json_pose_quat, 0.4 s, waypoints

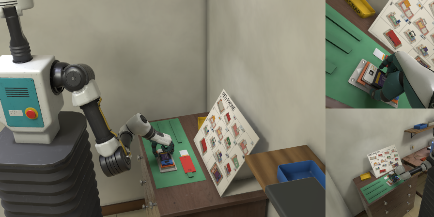R 271 -431 31, 1 -2 -100, 33 -94 2, 38, tips 15 11 124, 15 83 125, 6 44 74, -10 40 66, -21 39 60. Base. Camera -1275 -688 1196, 85 14 -51, 13 -99 -5
{"arm": {"position": [0.271, -0.431, 0.031], "rotation": [0.011, 0.986, 0.168, 0.003], "gripper": 0.038, "thumb": [0.015, 0.011, 0.124], "index": [0.015, 0.083, 0.125], "middle": [0.006, 0.044, 0.074], "ring": [-0.010, 0.040, 0.066], "little": [-0.021, 0.039, 0.060]}, "base": [0.000, 0.000, 0.000]}

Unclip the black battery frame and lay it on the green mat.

{"arm": {"position": [0.272, -0.431, 0.031], "gripper": 0.024, "thumb": [0.015, 0.023, 0.124], "index": [0.015, 0.071, 0.125], "little": [-0.021, 0.038, 0.059]}}
